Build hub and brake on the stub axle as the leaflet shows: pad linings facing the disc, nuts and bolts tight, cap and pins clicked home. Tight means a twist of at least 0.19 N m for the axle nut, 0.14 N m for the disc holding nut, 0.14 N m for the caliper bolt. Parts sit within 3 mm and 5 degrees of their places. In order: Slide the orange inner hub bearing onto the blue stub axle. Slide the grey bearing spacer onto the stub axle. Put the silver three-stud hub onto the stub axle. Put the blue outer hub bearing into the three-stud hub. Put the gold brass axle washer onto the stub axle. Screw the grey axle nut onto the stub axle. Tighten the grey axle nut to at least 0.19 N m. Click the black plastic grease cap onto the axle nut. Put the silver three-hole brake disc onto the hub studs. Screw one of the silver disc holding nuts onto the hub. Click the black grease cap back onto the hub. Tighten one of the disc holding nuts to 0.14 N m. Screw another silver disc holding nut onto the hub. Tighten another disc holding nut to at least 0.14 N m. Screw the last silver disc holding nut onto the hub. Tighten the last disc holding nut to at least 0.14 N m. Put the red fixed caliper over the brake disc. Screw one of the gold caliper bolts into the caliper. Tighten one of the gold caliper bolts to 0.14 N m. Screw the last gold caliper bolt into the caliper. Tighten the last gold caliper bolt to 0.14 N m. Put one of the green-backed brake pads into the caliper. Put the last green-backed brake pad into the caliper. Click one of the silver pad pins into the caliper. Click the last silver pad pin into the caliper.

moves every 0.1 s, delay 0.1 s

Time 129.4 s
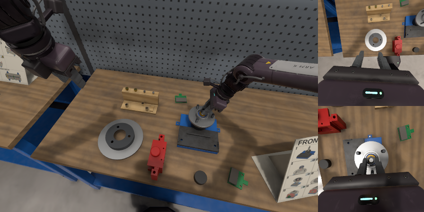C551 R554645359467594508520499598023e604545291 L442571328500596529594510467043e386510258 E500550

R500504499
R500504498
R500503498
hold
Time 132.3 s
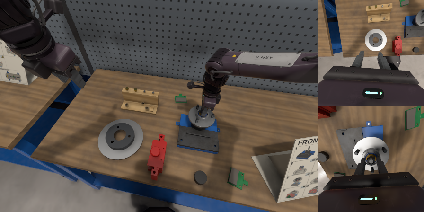C551 R554647359500600500520500598033e588542301 L442571328500596529594510467043e386510258 E500550

hold
hold
hold
R501498499
R501498498500500500467
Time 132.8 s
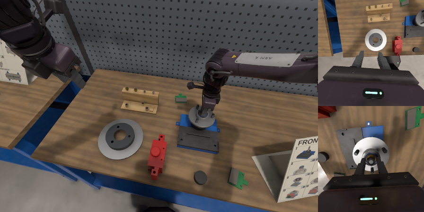C551 R554647359500600500520500598033e588543301 L442571328500596529594510467043e386510258 E500550

hold
R501499499
R501499499
hold
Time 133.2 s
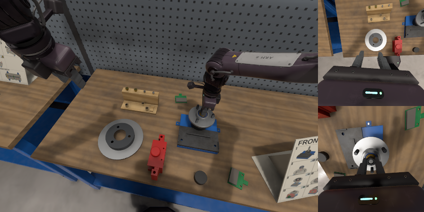C551 R554647359500600500520500598023e588543301 L442571328500596529594510467043e386510258 E500550

hold
R501499498500504500500
R501499498500524500500
R501499498500544500500
R501499498500553500500
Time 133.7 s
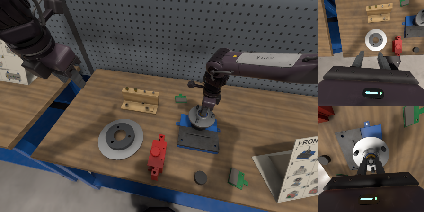C551 R554647359500600500544500590023e590545300 L442571327500596529594510467043e387510258 E500550

R501499498500554500500
R500499498500554500500
R500499498500555500500
R500499498500555500500
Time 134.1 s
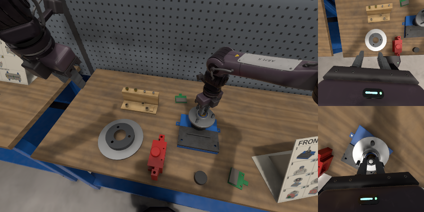C551 R554647359500600500596500529023e591551300 L442571327500596529594510467043e386510258 E500550

R500499498500554500500e497504502
R500499498500554500500e496500503
R500499498500554500500e496500502
R500499498500555500500e497500502 Le501500503
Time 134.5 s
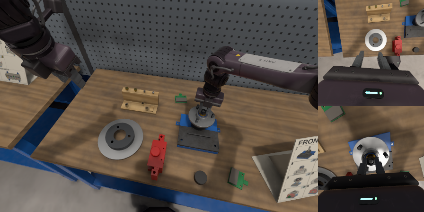C551 R554647359500600500586500448023e591552300 L442571327500596529594510467043e386510258 E500550

R500499498500555500500e496500502
R500499498500554500500e497503502
R500499498500554500500e497502502
R500499498500555500500e496501502
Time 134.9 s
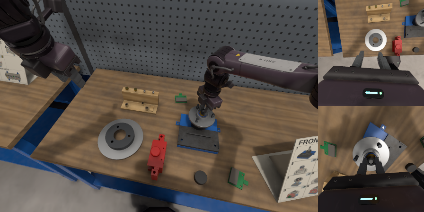C551 R554646359500600500519500402023e591551300 L442570327500596529594510467043e386510258 E500550

R500499498500555500500e496500501
R500499498501555500500e498500501
R500499498500554500500e497501502
R500499499500554500500e496502502
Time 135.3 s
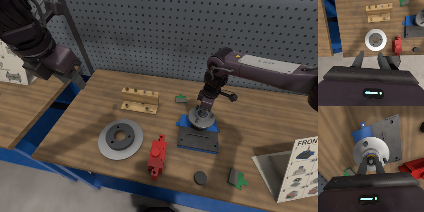C551 R554647359500600500440500420023e591552300 L442571327500596529594510467043e386510258 E500550

R500499499500555500500e497502502 Le502499502
R500499499500555500500e497499502 Le502499503
R500499499501555500500
R500499499501554500500e500507502
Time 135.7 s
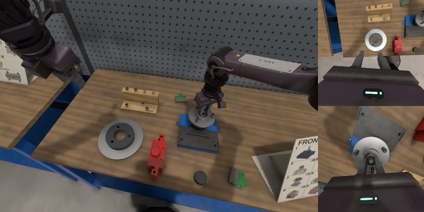C551 R554647359500600500400500491023e592552300 L442570328500596529594510467043e386510258 E500550

R500499499500550500500
R500499499500531500500
R500499499500511500500
R500499499500502500500
